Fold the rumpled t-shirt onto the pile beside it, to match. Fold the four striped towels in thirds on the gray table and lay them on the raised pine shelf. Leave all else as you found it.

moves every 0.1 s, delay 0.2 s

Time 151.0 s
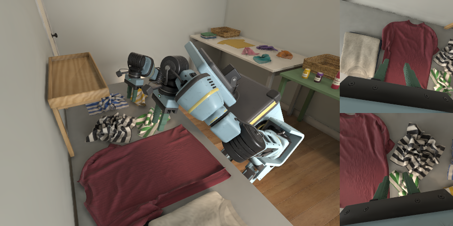C534 R448644489479596483434499575038e481640553 L492614389472595486456501590041e559606363

R500481499e502480499 L499481500e501481503
R499481499e502480499 L499481500e501481503
R499483500e502481500 L499484499e501483502
R499491500500500499500e502486502 L499491499501500499500e501487499
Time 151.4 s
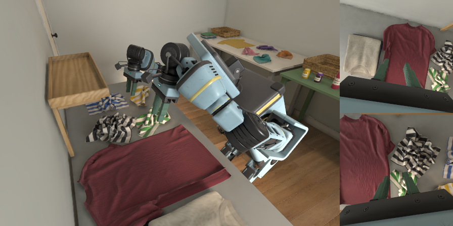C534 R448635489479596483434499575038e482631553 L492605389472595486456501590041e559598365

L499498499
hold
R500501500
hold
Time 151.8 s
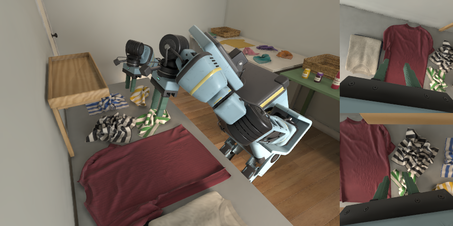C534 R448632489480597483434500575038e483628553 L492602389473595487456500590041e559595364

hold
B500499499
B499495498
B498489495
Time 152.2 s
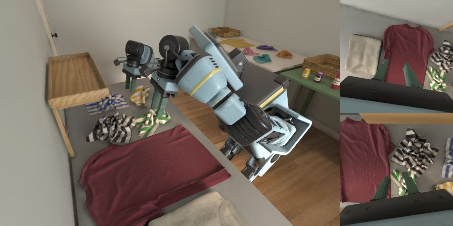C534 R448632489480597483434500575038e483628553 L492602389473595486456500590041e559595364

B498483492
B497477489
B496472487
B495469485
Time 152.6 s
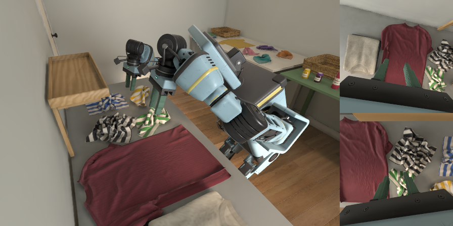C534 R447632497480597483435500576038e482628562 L489602396472595487458500591041e555595372

B495467484
B494465483
B494464483
L500500501 B495465484
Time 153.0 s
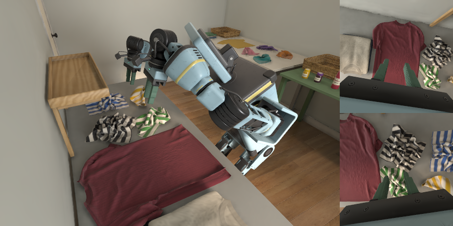C534 R444632517479597484439500579038e482628582 L481602414472595488462500592041e546595388

B495467484
B495470485
B496474487
B497479490
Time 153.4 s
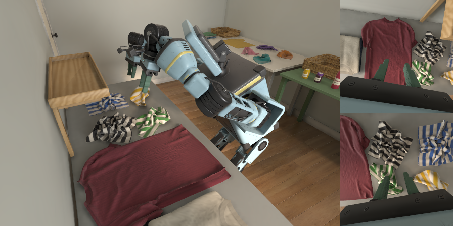C534 R441632540479597485443500582038e483628602 L474602435472595489466500594041e538595405

B498484493
B499490496
hold
hold
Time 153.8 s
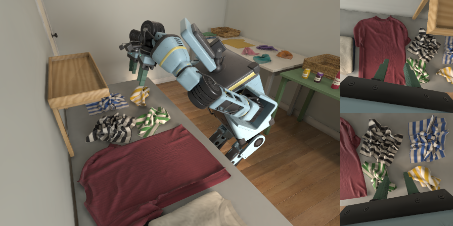C534 R441632553478597486445500584038e484628611 L470602447471595490469500595041e534595413

hold
R511504494501500499503e503496504 L498513503500501501500e503501494
R522509489501501498504e506491507 L495525509499502503500e505502489
R527511486501501498500e507488508 L495530509499503503500e503507488
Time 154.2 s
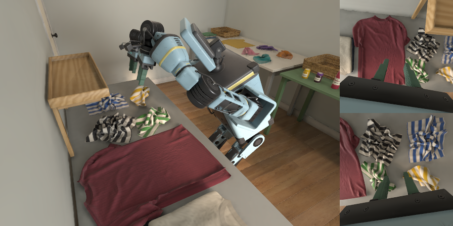C534 R441632552478597486445500584038e484627612 L470602447471595491469500595041e534595412

R527511485501501498500e507486507 L495530508500503503503
R526512485501501497500e505488504 L494530508500503503500
R526513486501501497500e503492502 L493529508500502503500
R526513486501501497500e499498498 L493529508500502503500
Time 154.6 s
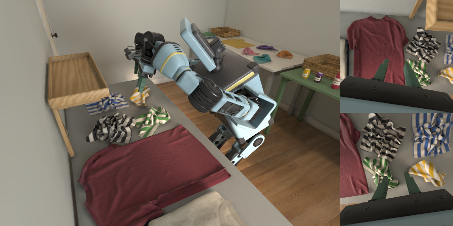C534 R453637546481597488447500585042e487622615 L467615451466594491473500596044e534599408

R525513486501501498503e497500495 L493529507500503503500
R524514485501501498500e496501494 L493528507500503503500
R524515486501501497500e496500493 L493528506499503503503
R524515486501501497500 L492527506499502503500
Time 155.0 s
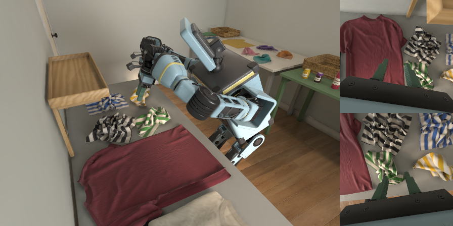C534 R463643540484598490448500585045e486621613 L464628454462592491477500597044e532606405

R524515486501501497500 L492527507500502503500
R523515486501501498500 L492527507500503504500
R522515486501501498504 L491527506500503504500
R522516486501501497500 L491527506499503503500
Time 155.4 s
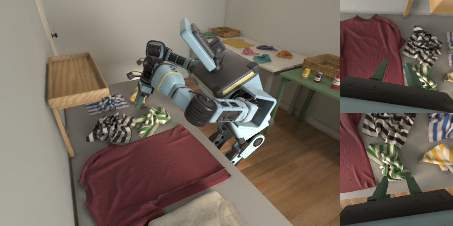C534 R474649534488599493450500586045e484622610 L461640457457590492480500598047e531612404

R522516486501500497500 L491526507499503503504
R522517486501501497500 L491526506500502503500e497510500
R521517486501501498500 L491525505500502503500e497511500
R521517486501501498500 L490525505500502503500e496513501
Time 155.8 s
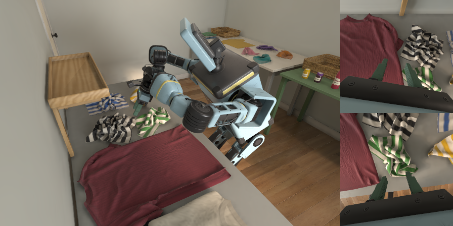C534 R483656528491599495451500587049e481623604 L457651460452588493484500599051e529618404

R520517487501501498503 L489526505500502502500
R520518487 L487525504500501502500
R520520486500501498500 L486525503500501502497
R519520486501501498500 L483524502500502502500
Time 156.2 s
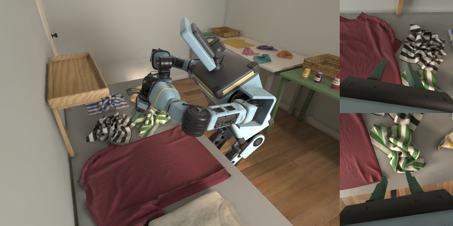C534 R492664522493600497452500588052e478625596 L452662461449586494487500599051e527624405

R518520486501501498500 L482524500500502502500
R518520487 L481524500500501502500
R519521487500501498500 L479523500500501503500
R519522487 L478523499e495512508
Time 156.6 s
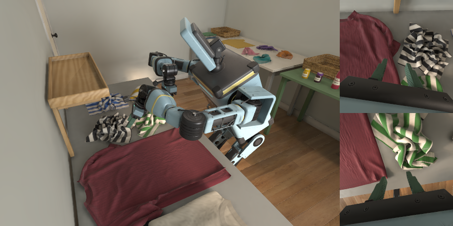C534 R500673516496600498454500589052e475628587 L445673462447585495489499599048e524631408

R517522487500501498503e496508478 L477523498500501502500e494511511
R517523487 L476523498500502503500e494513511
R517523487501501499500 L475522498500502503497
R517523487501501498500 L475523497
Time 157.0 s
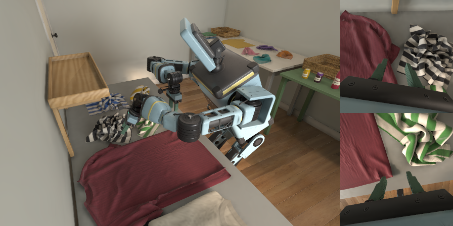C534 R508682511498600499455500589055e473632578 L435683461444583495491499600048e521636412

R515522488 L477521497500501502500
R509514493 L486513498
hold
hold
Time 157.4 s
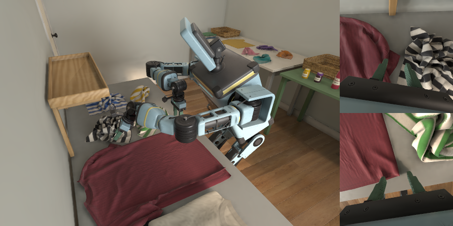C534 R515692506500600500456500590055e473638569 L425692460442581496493499600045e519642418

R500500500 L500499500
hold
hold
hold
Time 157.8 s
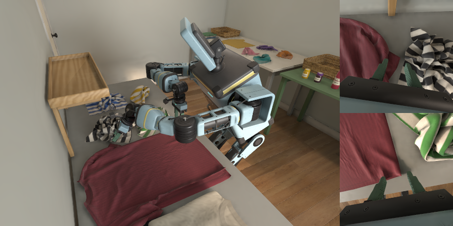C534 R515692505500600500456500590055e473638569 L424693460442581496493499600045e519642418

hold
hold
L500500501
R500500501 L499500501
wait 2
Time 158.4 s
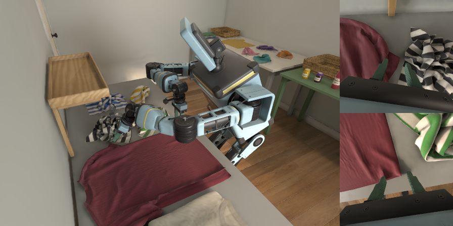C534 R515692506500600500456500590055e473638570 L424692460441581496493499600045e519642418

hold
R501510501 L499509502
R502520502 L497517503
R502523502500501499500 L496521502499500500500
R502521501 L496518501499500500497
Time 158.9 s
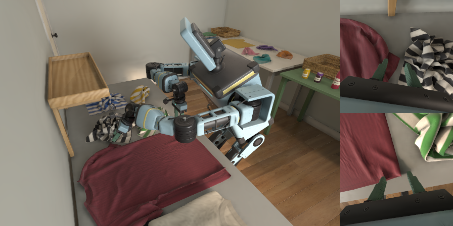C534 R515695506500600500456500590055e473641570 L424695460441581496493499600045e519644420

R501517500 L497515501
R501514501 L499513501
R501510500 L499510501e500503502
R501509500 L500509500e499501501
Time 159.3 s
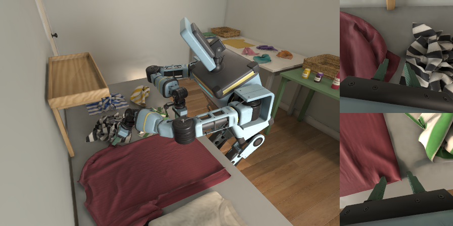C534 R516704506500600500457500590055e473646570 L422702461442581496493500600042e518648422

R500507500 L500507500
R500506500 L500506500
R500504500 L500505500
R500503500 L500504500
